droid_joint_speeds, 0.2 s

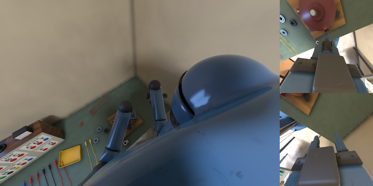R joints 31 -4 117 0 -113 -80, 352 -380 201, 0 0 -100, 75 -66 0, 52. L joints -55 16 94 0 -110 19, 338 -148 213, 0 0 -100, -58 -82 0, 30. Torso joints 817. Base. Camera 86 -45 951, 44 -35 -83, -62 -78 0

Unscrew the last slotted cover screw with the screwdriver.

[0.00, 0.00, 0.00, 0.00, 0.00, 0.00, 0.45, -0.02, 0.04, -0.06, 0.01, -0.01, 2.24, 0.79, 0.000, 0.000, 0.000, 0.00]
